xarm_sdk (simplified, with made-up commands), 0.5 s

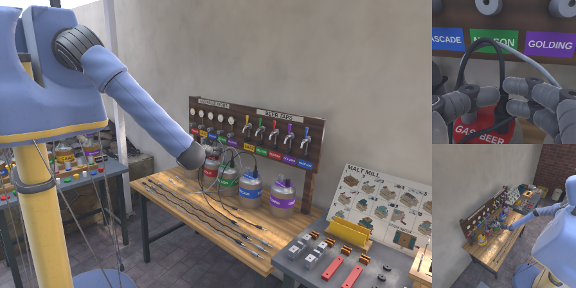R 883 -50 256, 96 19 -21, 19 -98 -3, 5, tips 0 -16 159, 15 8 160, -15 14 160. Base. Camera -210 -1355 845, 61 73 -31, 77 -63 2
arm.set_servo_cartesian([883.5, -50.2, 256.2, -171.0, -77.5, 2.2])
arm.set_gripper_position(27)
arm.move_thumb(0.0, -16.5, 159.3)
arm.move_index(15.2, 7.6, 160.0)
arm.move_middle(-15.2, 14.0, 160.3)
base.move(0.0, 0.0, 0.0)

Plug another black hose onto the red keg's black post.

arm.set_servo_cartesian([883.0, -50.3, 246.9, -171.5, -77.2, 2.7])
arm.set_gripper_position(0)
arm.move_thumb(0.0, 7.5, 141.7)
arm.move_index(15.2, -12.0, 147.1)
arm.move_middle(-15.2, -6.9, 148.1)
base.move(-0.1, 0.0, 0.0)
